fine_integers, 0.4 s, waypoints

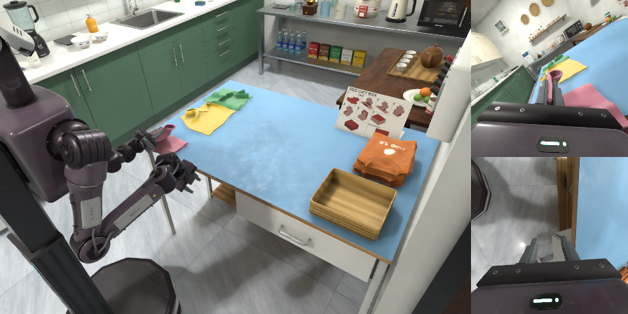R 398 -237 857, 46 0 -89, 89 0 46, 46. L 559 115 902, 100 0 0, 0 -79 -61, 7. Base. Camera -207 -957 1739, 60 49 -63, 59 -80 -6
39785,-23656,85711,19575,19508,4743,4627,55912,11492,90166,-18443,6307,-18483,655,0,0,0

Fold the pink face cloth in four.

39780,-23660,85708,19569,19507,4737,4627,55896,8842,88269,-16646,8396,-16646,631,-5,-22,0
